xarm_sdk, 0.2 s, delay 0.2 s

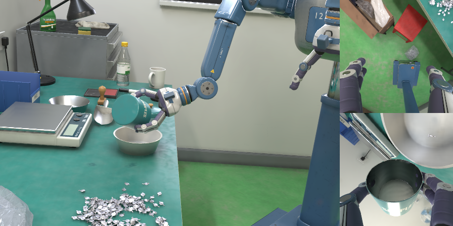R 734 -318 131, 77 -52 -37, 18 73 -66, 88, tips 0 -56 145, 12 50 147, -12 50 147. L 659 225 328, 0 0 -100, 0 -100 0, 126, tips 0 75 145, 12 -74 147, -12 -74 147. Camera 1561 593 551, -70 -64 -32, -70 71 8
right.set_servo_cartesian([733.8, -318.0, 131.3, -119.4, 40.7, -144.5])
right.set_gripper_position(596)
right.move_thumb(0.0, -55.7, 145.4)
right.move_index(11.5, 50.0, 146.6)
right.move_middle(-11.5, 49.6, 146.6)
left.set_servo_cartesian([659.3, 225.0, 328.5, 180.0, 0.1, 0.0])
left.set_gripper_position(850)
left.move_thumb(0.0, 75.2, 145.4)
left.move_index(11.5, -74.1, 146.5)
left.move_middle(-11.5, -74.1, 146.5)

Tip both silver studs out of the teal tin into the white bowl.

right.set_servo_cartesian([731.9, -317.9, 130.1, -120.6, 42.5, -146.2])
right.set_gripper_position(495)
right.move_thumb(0.0, -37.2, 145.5)
right.move_index(11.5, 34.3, 145.9)
right.move_middle(-11.5, 33.0, 145.8)
left.set_servo_cartesian([659.5, 225.3, 328.3, 180.0, 0.0, 0.0])
